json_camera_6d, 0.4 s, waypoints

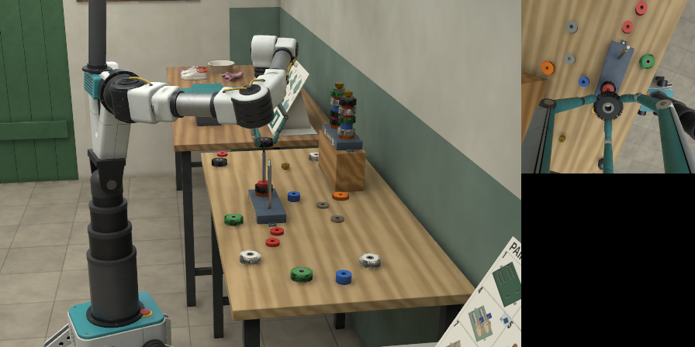R 11 -105 2334, 0 94 34, -100 -2 5, 50, tips 0 -31 199, 27 16 199, -27 16 199. Base. Camera 917, 0 -94 -34
{"arm": {"position": [0.011, -0.105, 2.334], "rotation": [-0.053, 0.339, -0.939, -0.999, -0.017, 0.051], "gripper": 0.050, "thumb": [0.000, -0.031, 0.199], "index": [0.027, 0.016, 0.199], "middle": [-0.027, 0.016, 0.199]}, "base": [0.000, 0.000, 0.000]}

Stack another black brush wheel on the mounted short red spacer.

{"arm": {"position": [0.010, -0.045, 2.356], "rotation": [-0.053, 0.340, -0.939, -0.999, -0.017, 0.050], "gripper": 0.035, "thumb": [0.000, -0.013, 0.194], "index": [0.002, 0.002, 0.191], "middle": [-0.003, 0.002, 0.191]}, "base": [0.000, 0.000, 0.000]}
